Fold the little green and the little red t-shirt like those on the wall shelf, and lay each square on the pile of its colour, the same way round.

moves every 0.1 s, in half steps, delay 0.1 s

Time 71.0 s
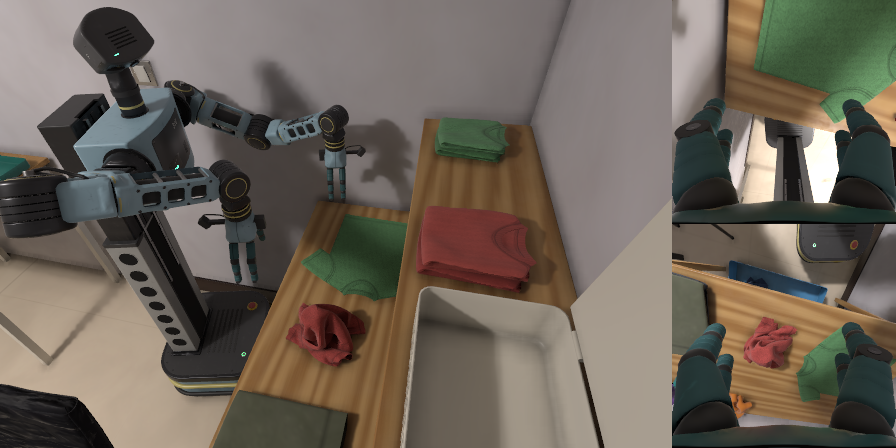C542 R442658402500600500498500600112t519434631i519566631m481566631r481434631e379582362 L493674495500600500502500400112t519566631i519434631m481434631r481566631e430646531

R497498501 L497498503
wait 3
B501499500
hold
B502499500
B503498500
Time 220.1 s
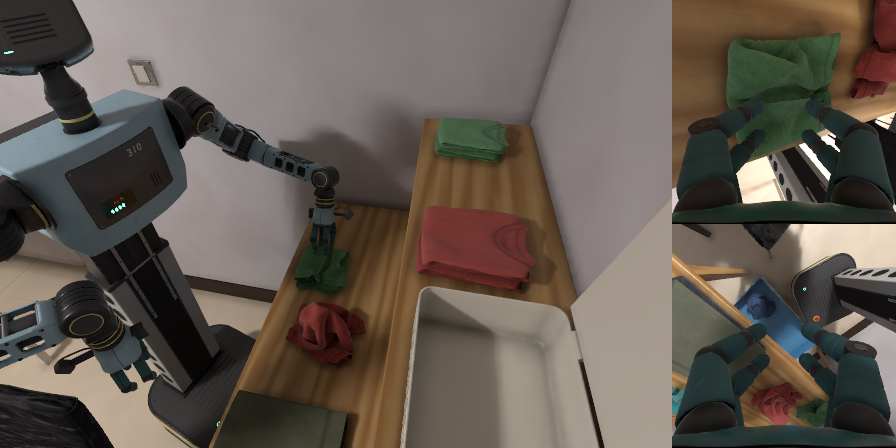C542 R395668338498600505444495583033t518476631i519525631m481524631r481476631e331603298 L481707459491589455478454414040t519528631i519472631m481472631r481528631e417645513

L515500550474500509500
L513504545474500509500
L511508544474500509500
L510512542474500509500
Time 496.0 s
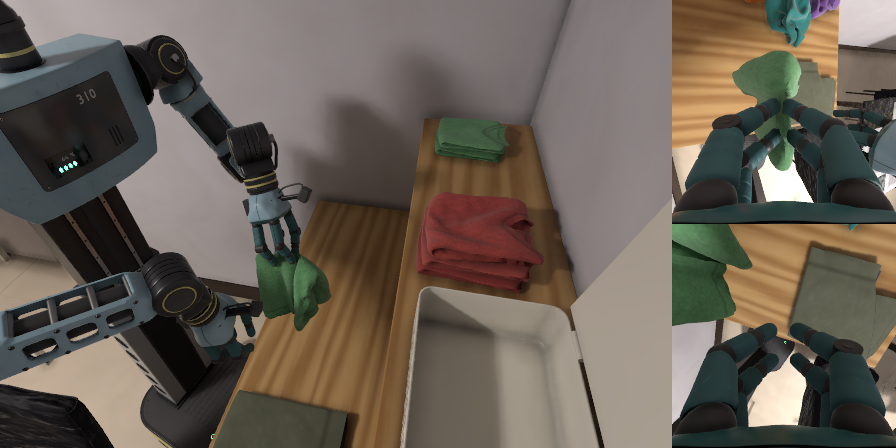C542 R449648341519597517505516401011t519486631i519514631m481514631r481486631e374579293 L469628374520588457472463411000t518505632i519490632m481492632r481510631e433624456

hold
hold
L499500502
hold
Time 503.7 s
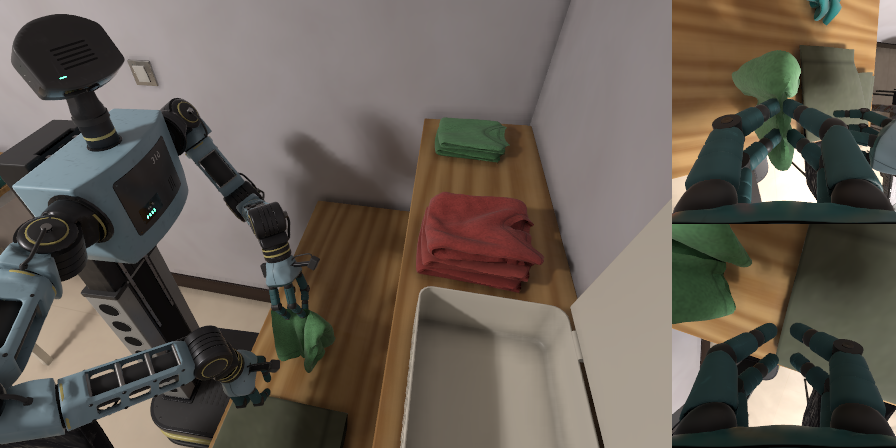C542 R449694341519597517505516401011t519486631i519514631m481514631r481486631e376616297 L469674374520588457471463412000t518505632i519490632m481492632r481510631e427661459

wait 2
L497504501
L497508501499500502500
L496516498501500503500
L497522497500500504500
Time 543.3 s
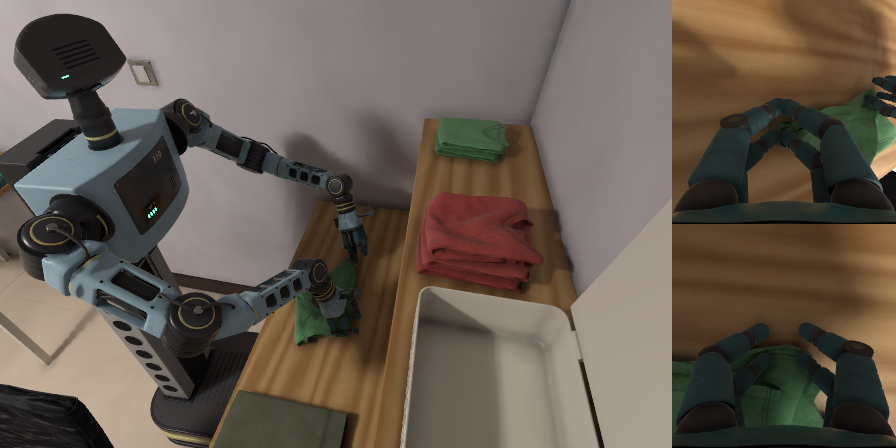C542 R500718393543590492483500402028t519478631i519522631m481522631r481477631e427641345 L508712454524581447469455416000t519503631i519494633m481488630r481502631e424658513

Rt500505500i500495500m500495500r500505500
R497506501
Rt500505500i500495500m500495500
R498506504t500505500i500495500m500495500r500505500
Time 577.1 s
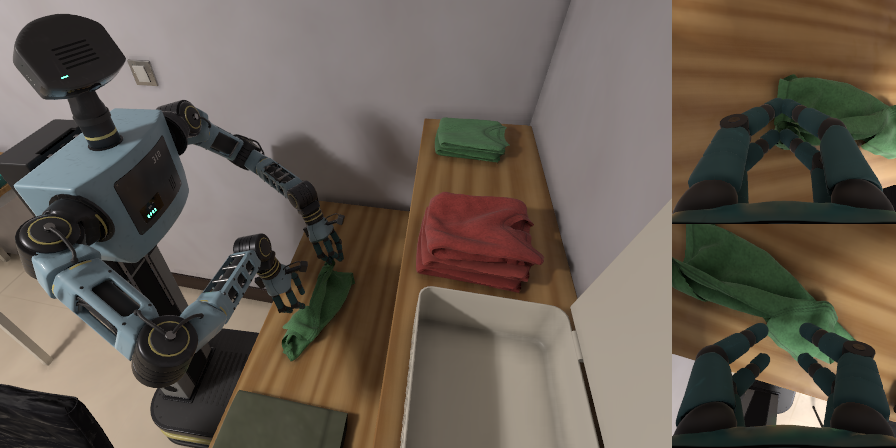C542 R463702403533595503507500400030t519477631i519523631m481523631r481476631e422636330 L489709446539585464470475408000t519503631i519494633m481488630r481502631e415659521

R487504499504522515500
R486506498505528518500
R485508500504532521500
R483510499506536522500
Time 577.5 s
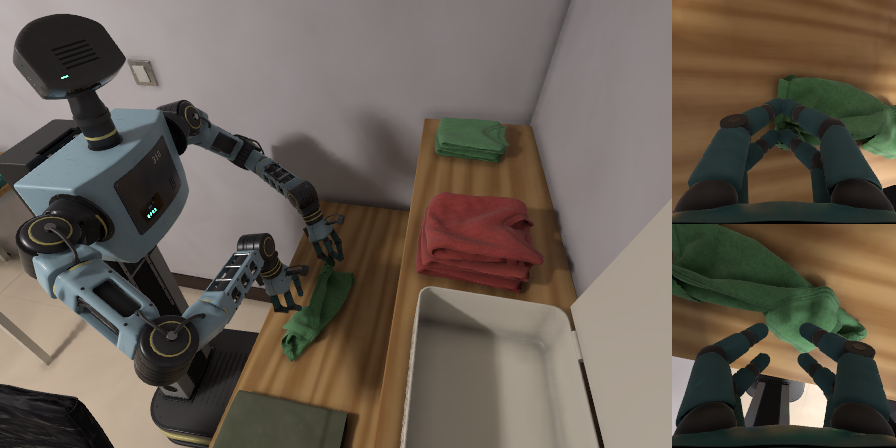C542 R461704402524597501492503400030t519477631i519523631m481523631r481476631e422638331 L489709446539585464470475408000t519503631i519494633m481488630r481502631e415659521

R483512499507536525500
R481512498507538525500
R484512497507538525500
R484514497507538525500
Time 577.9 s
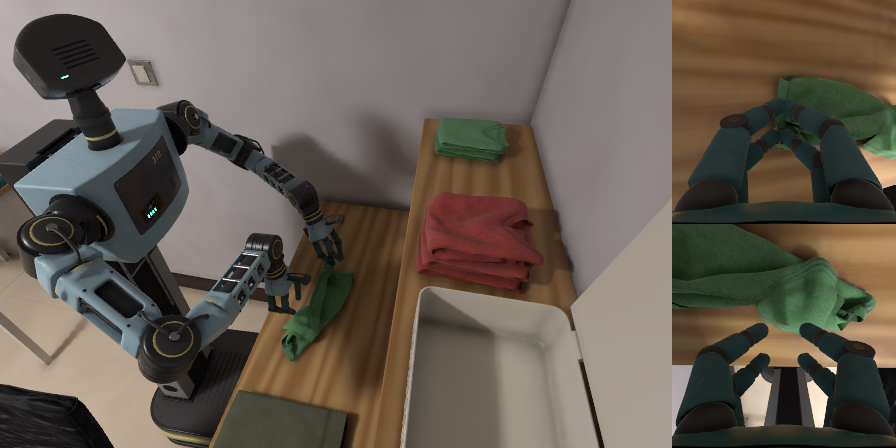C542 R458706402510600501470504405030t519477631i519523631m481523631r481476631e421640333 L489709446539585464470475408000t519503631i519494633m481488630r481502631e415659521

R485516495505536524500
R486516496506532522500
R487518499505528518500
R490516498504524515500
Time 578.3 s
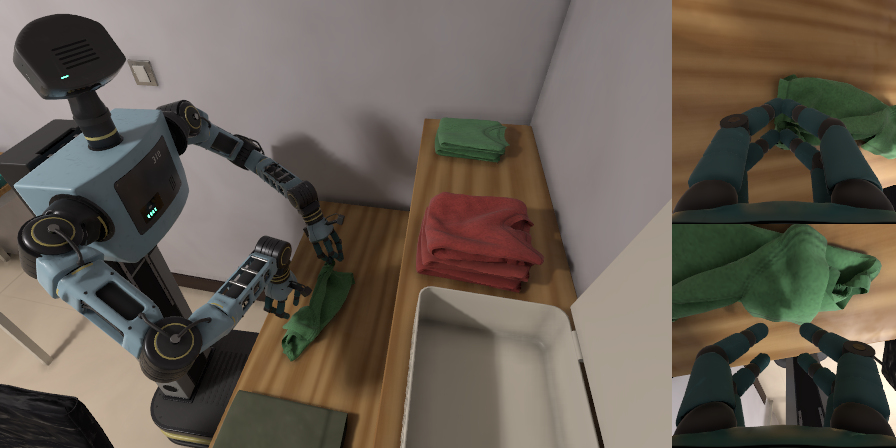C542 R456709402497600504452502412030t519477631i519523631m481523631r481476631e421643334 L489709446539585464470475408000t519503631i519494633m481488630r481502631e415659521

R490518498502518512500
R492518499501512507500
R496522498
R498524499502504501500
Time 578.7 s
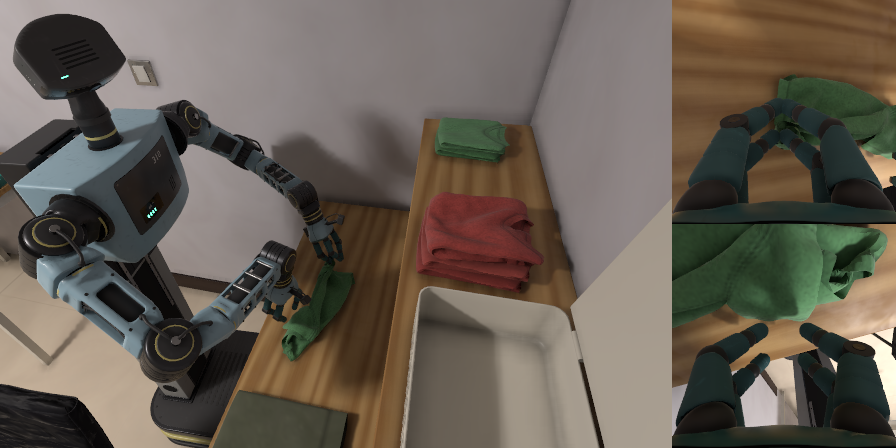C542 R454712402492600505444500417030t519477631i519523631m481523631r481476631e420644334 L489709446539585464470475408000t519503631i519494633m481488630r481502631e415659521

R498528499
R498530499
R498532499
R498530499
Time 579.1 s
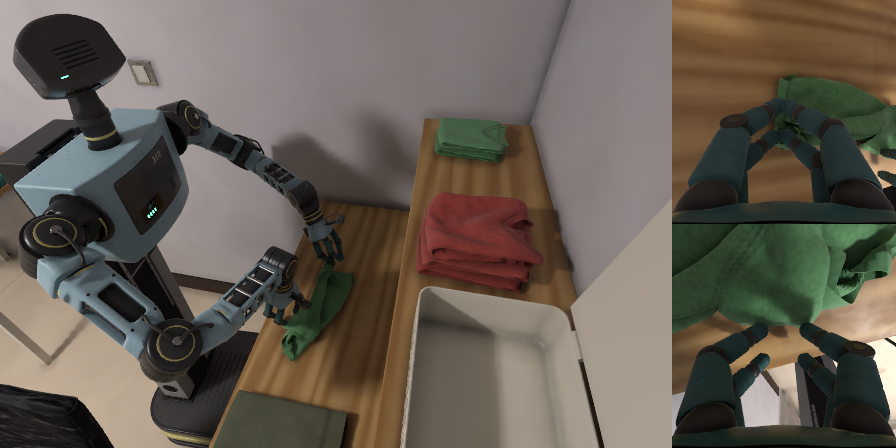C542 R455717402491599506444500417030t519477631i519523631m481523631r481476631e419646335 L489709446539585464470475408000t519503631i519494633m481488630r481502631e415659521

R496524498
R498516499
R498510499
hold
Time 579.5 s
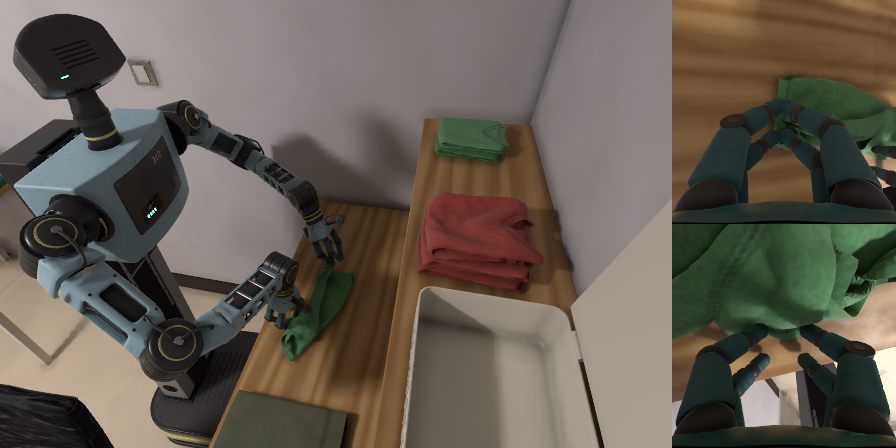C542 R454720402492599506444500417029t519477631i519523631m481523631r481476631e419647336 L489709446539585464470475408000t519503631i519494633m481488630r481502631e415659521

hold
hold
Rt500504501i500496501m500495500r500506500
hold
Rt500504500i500495500m500495500r500506500
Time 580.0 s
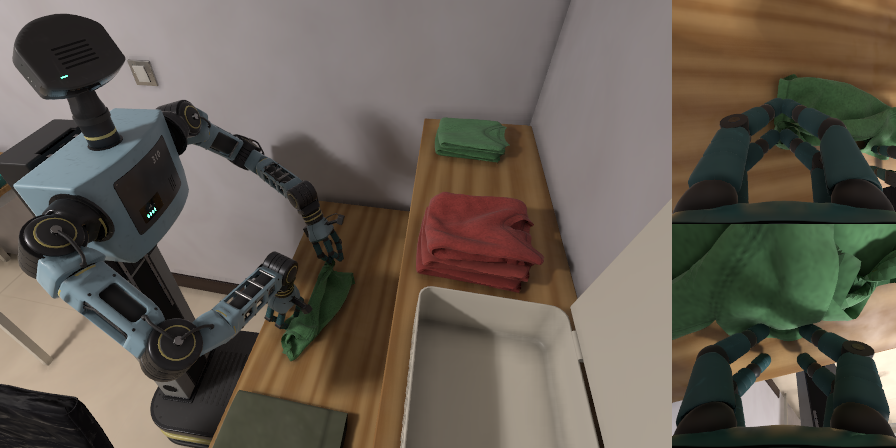C542 R455720402492600506444501417025t518480631i519521632m481520631r481480631e419647336 L489709446539585464470475408000t519503631i519494633m481488630r481502631e415659521

Rt500505500i500494500m500495500r500506500
Rt500505500i500494500m500495500r500506500
Rt500505500i500494500m500495500r500506500
Rt500505500i500494500m500495500r500506500
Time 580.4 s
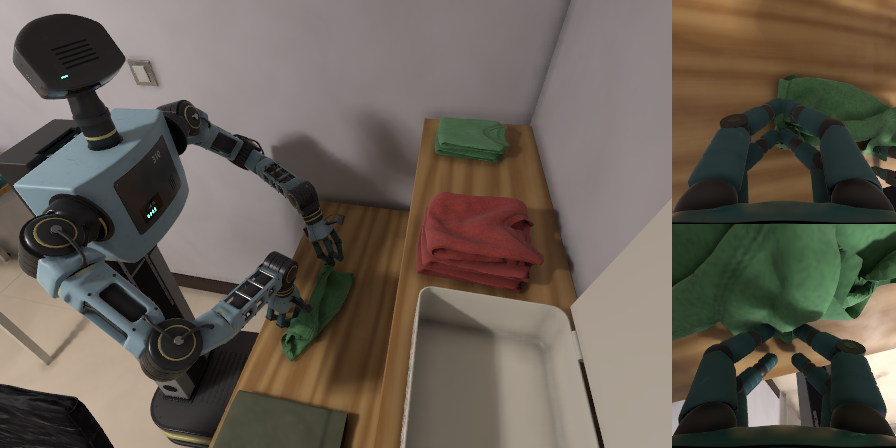C542 R455720402493600506444501417014t518485631i519515632m481514631r481487631e419647336 L489709446539585464470475408000t519503631i519494633m481488630r481502631e415659521

Rt500505500i500494500m500495500r500506500
Rt500504500i500494500m500495500r500506500
Rt500504501i500494500m500495500r500506500
Rt500504501i500494500m500495500r500506500
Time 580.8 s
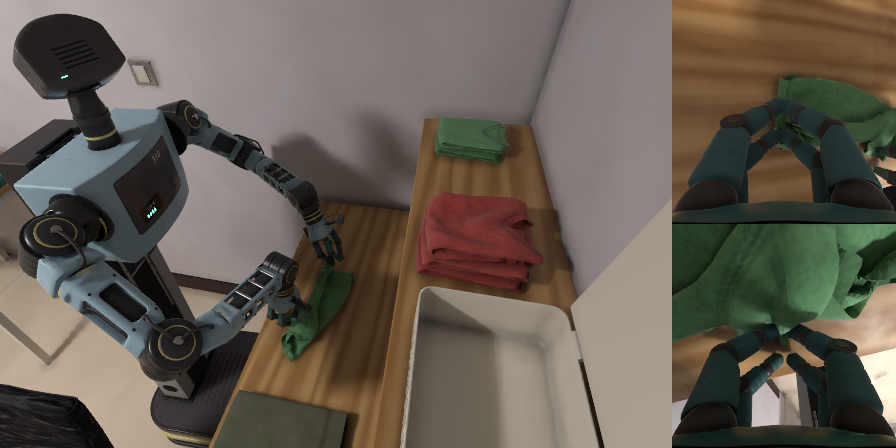C542 R455720402492600506444501417004t518489631i519509632m481509631r481493632e419647336 L489709446539585464470475408000t519503631i519494633m481488630r481502631e415659521

Rt500499500i500493499m500495500r500506499
Ri500492498m500494499r500506499
Ri500496498m500493499
Rt500505498i500491496m500491496r500509496
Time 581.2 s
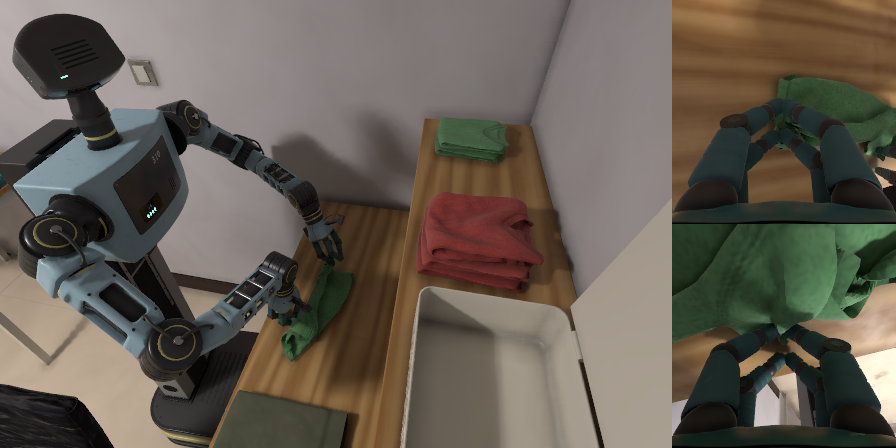C542 R454720402492600506444501417002t518488631i519506632m481507633r481495633e419647336 L489709446539585464470475408000t519503631i519494633m481488630r481502631e415659521

Rt500516493i500477486m500476486r500524485
Rt500524487i500465475m500465474r500536473
Rt500527484i500461469m500462469r500539467
Ri500462470r500538469
Rm500463470r500538468
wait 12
R498500499500498500500
R498496499498498499500
R499486497497496497500
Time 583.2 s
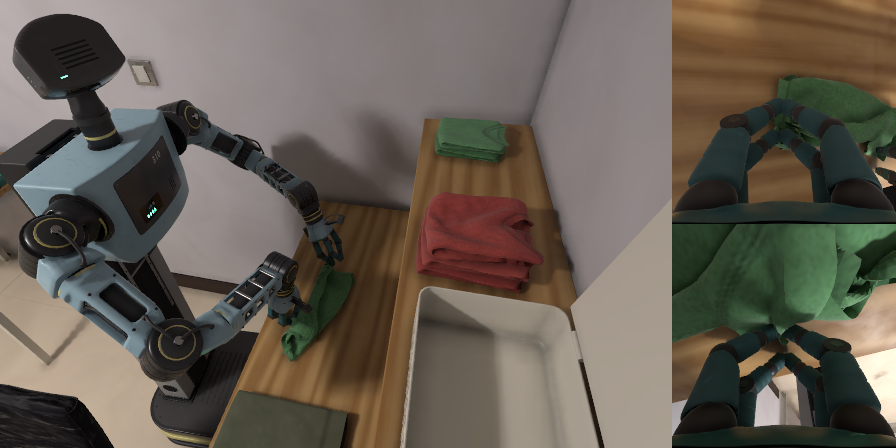C542 R455720402492600505444500417000t518489630i519505631m481505632r481496632e419647336 L489709446539585464470475408000t519503631i519494633m481488630r481502631e415659521

R501472498494494493500
R503460497494492489500
R503454497491490485500
R504452495491490485500
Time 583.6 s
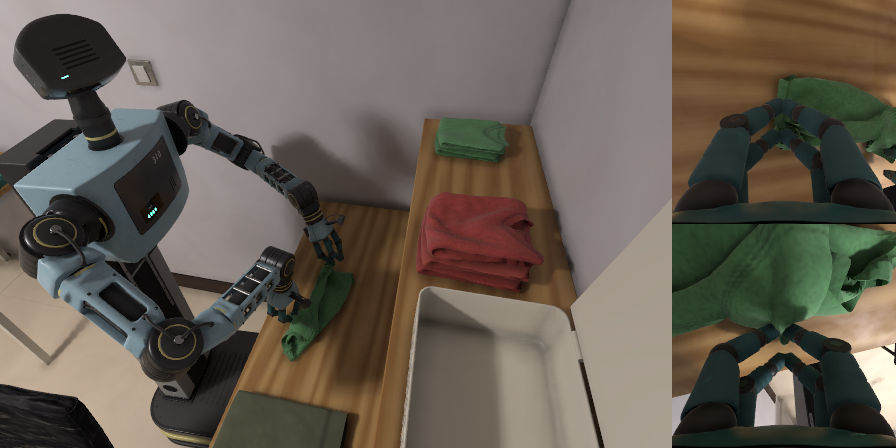C542 R455715401498600502448501415000t518489630i519505631m481505632r481496632e420645335 L489709446539585464470475408000t519503631i519494633m481488630r481502631e415659521

R504454495490490487500
R506460496492492488500
R503470499495494491500
R501480498496496494500
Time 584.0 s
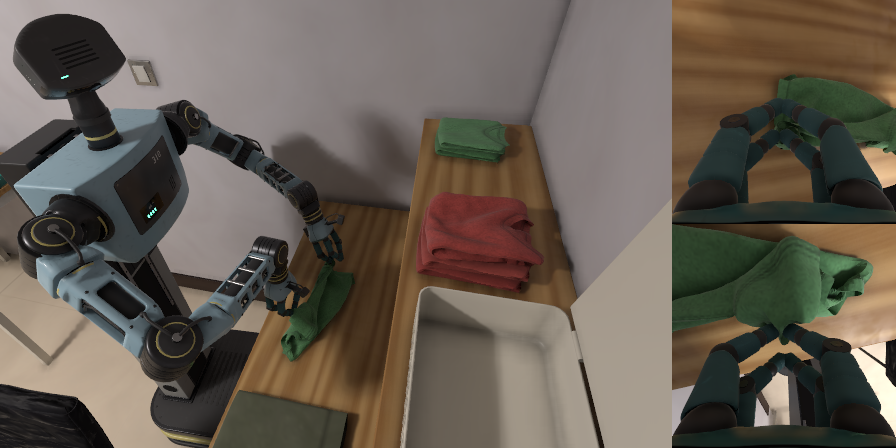C542 R457708401505600497452500412000t518489630i519505631m481505632r481496632e421642334 L489709446539585464470475408000t519503631i519494633m481488630r481502631e415659521

R500488500
hold
hold
hold
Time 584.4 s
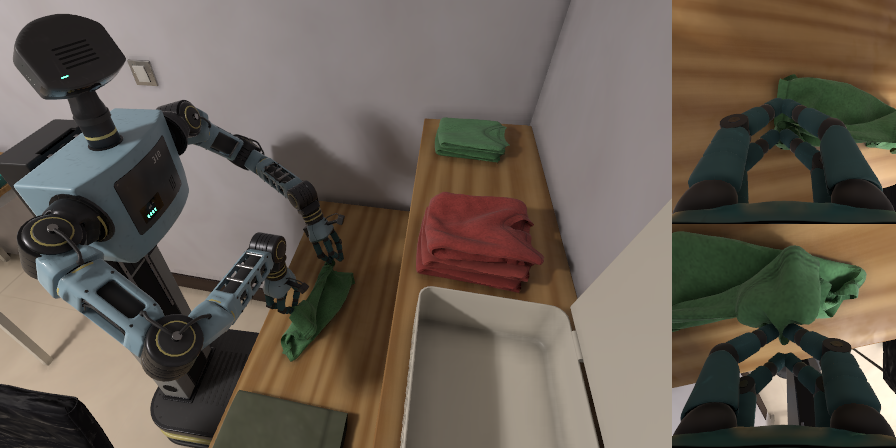C542 R457706401506600496453500412000t518489630i519505631m481505632r481496632e422641334 L489709446539585464470475408000t519503631i519494633m481488630r481502631e415659521

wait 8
R501492498501500498500 L501496498
R506484496500498496500 L503490497501498498500
R516472494500496491500 L506482496
R523460492499494487500 L511474496500498496500
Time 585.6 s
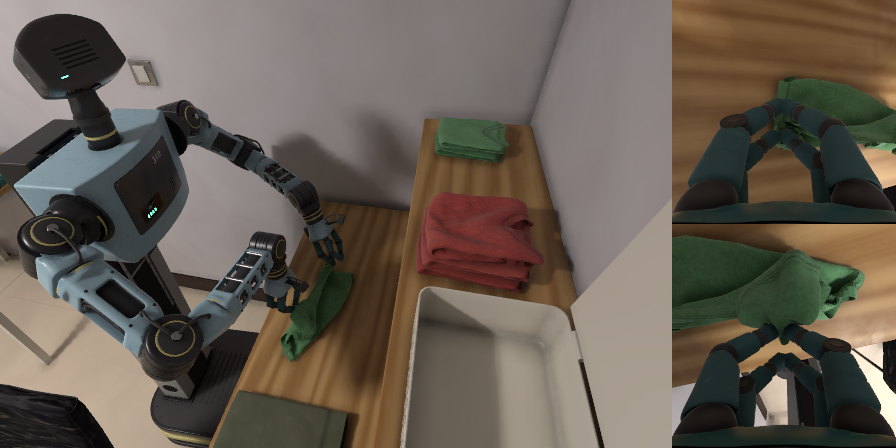C542 R458704400509600496454501411000t518489630i519505631m481505632r481496632e422640333 L490708445540585464470475408000t519503631i519494633m481488630r481502631e415659520

R531446489499492482500 L515468496498500495500
R536438487500492480500 L518462495499500493500
R542430488499492478500 L520456494499500493500e518490499
R544428489499490478500 L523452492499498493500
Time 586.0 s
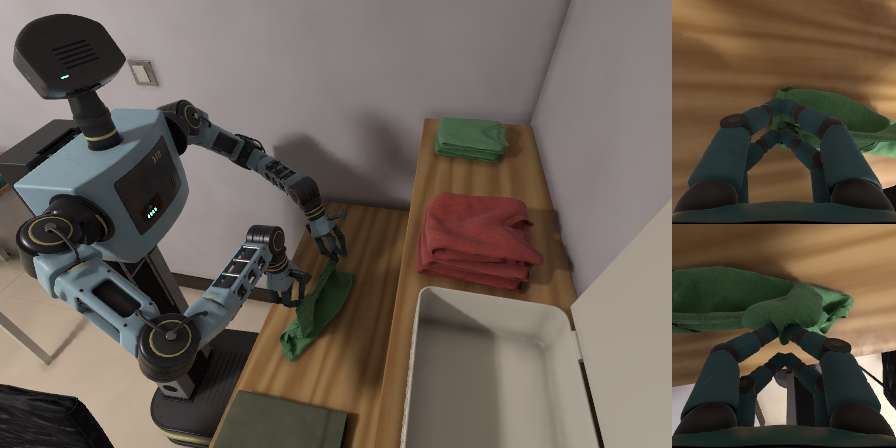C542 R464695399519598497458505409000t518489630i519505631m481505632r481496632e423636331 L493702445542583464470475408000t519503631i519494633m481488630r481502631e417658520

R542428488498490480500 L523452492497498492500
R541430487498492480500 L523450492497500492500
R538432488497492481500 L523448492497500492500
R538434488499492482500 L523446492499500493500
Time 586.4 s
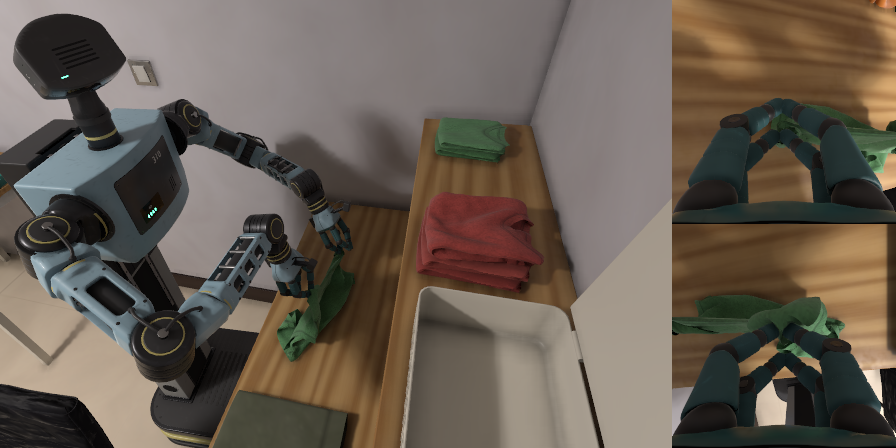C542 R472683397531595497464509407000t518489630i519505631m481505632r481496632e424630329 L497694443546581463469475408000t519503631i519494633m481488630r481502631e420657520

R539436486498492484500 L525442493500498491500
R541434487499494482500 L527440492500498491500
R541432487497494481500 L530434491498498490500
R541432487497494481500 L533430490498498490500
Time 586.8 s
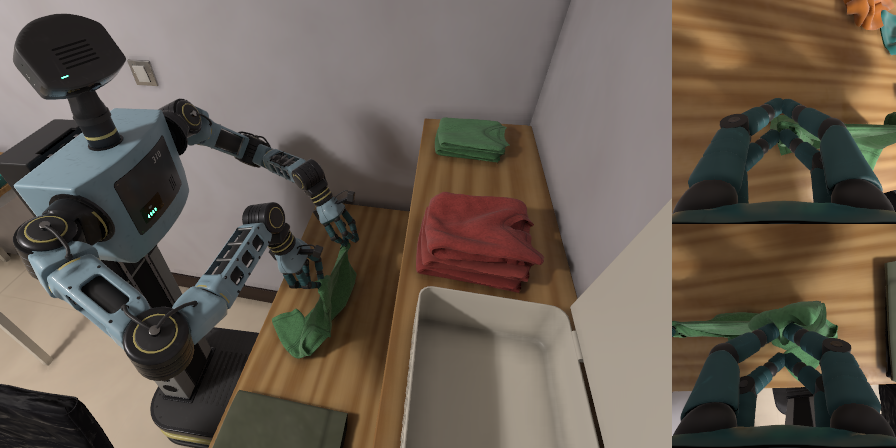C542 R479672395540591498468512406000t518489630i519505631m481505632r481496632e424625327 L502684442550578463469476408000t519503631i519494633m481488630r481502631e423655518

R541430487496492483500 L534426491500498489500
R541430487496492483500 L534424491500498489500e537482485
R541430487496494483500 L533424490500498489500e537480485
R541430487496494483500 L533424490498498488500
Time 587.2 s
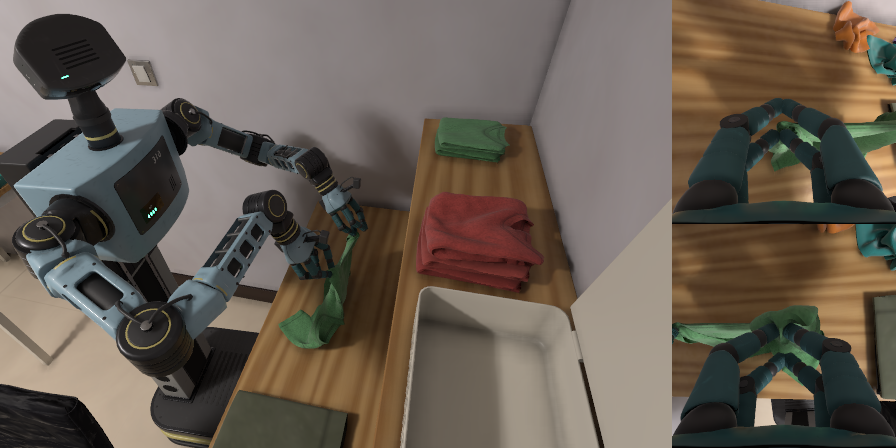C542 R487660393549587498474512404000t518489630i519505631m481505632r481496632e425620326 L508671441555575463469478408000t519503631i519494633m481488630r481502631e429653515

R536432487498494484500 L530424491498498488500
R533434488498494484500 L527424492498498490500
R528434490498494484500 L523428492500498491500
R526436491496496485500 L521430492500500491500
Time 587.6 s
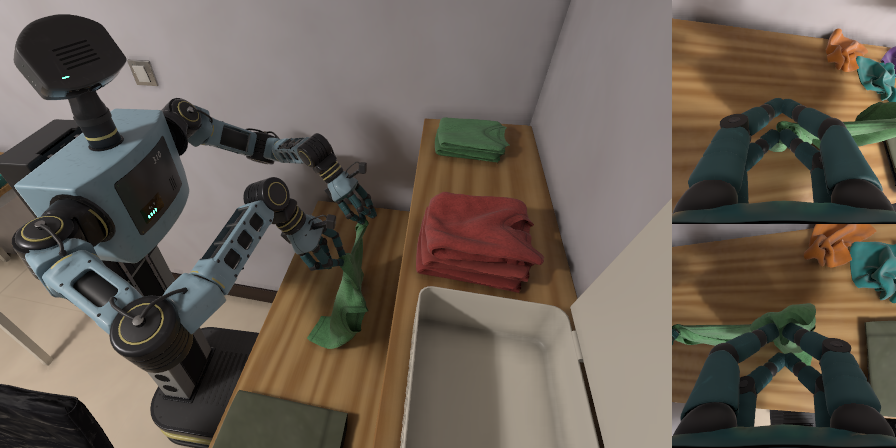C542 R493649391557582499478513403000t519489630i519505631m481505632r481496632e426616326 L514659439560572464469479407000t519503631i519494633m481488630r481502631e434650512

R523434492495496487500 L518432493500500491500
R523434492495496487500 L518430495498498490500
R520430494496496485500 L515428496498498488500
R518430493496496485500 L515424496498498488500
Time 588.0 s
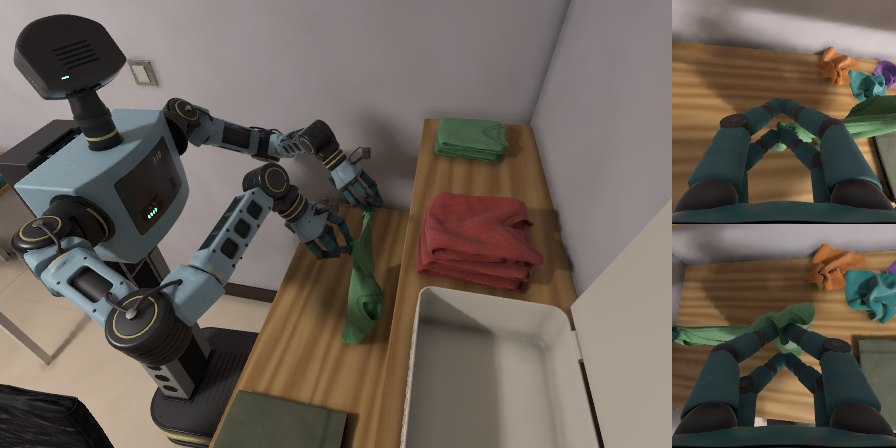C542 R498638390563578498481512402000t519489630i519505631m481505632r481496632e426611326 L517647438564568464468480407000t519503631i519494633m481488630r481502631e439646510

R518428495497496486500 L513424495498498488500e525472487
R518428495497496488500 L513424495498498490500e525470487
R516430494497496488500 L513428495498498490500e523472488
R513436495497496488500 L512434497498500490500e521474487
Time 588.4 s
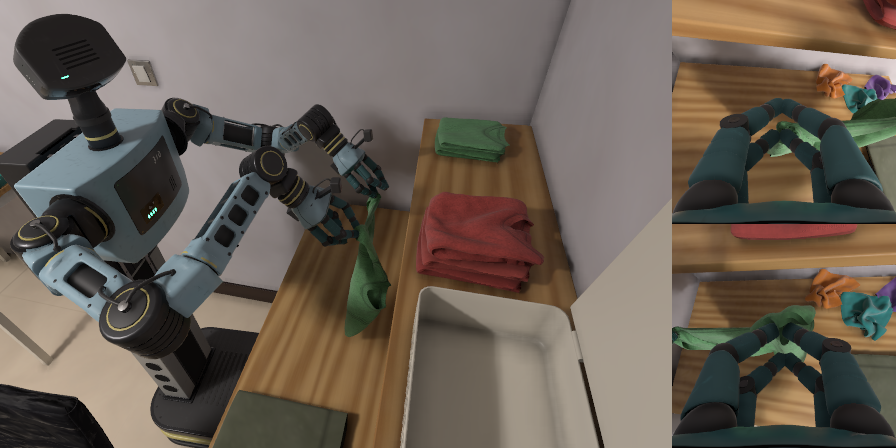C542 R501626389568573498485511402000t519489630i519505631m481505632r481496632e427607326 L520635438568564464468481407000t519503631i519494633m481488630r481502631e443642507

R512442497497498488500 L510440498498500490500
R510450498498498490500 L506448496
R505462498497498492500 L503460497499498493500
R503474497 L503472499
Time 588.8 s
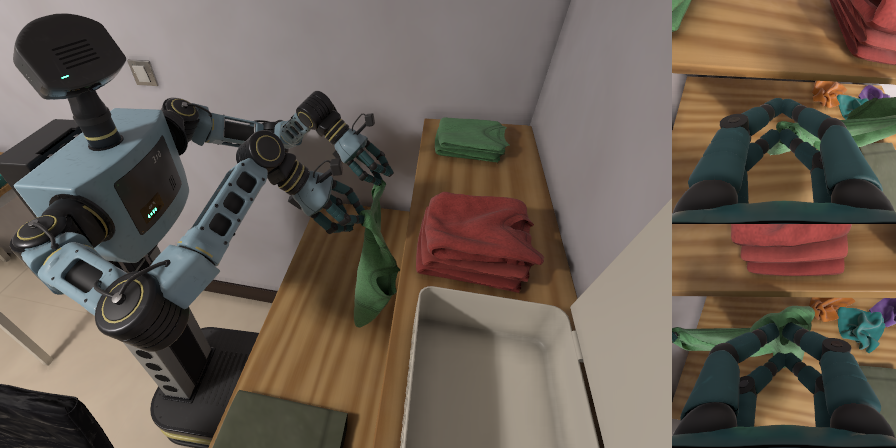C542 R503617388572569498487511401000t519489630i519505631m481505632r481496632e427603327 L522626437571561463467482407000t519503631i519494633m481488630r481502631e446638506

hold
L498492499
R498496499501500498500
hold
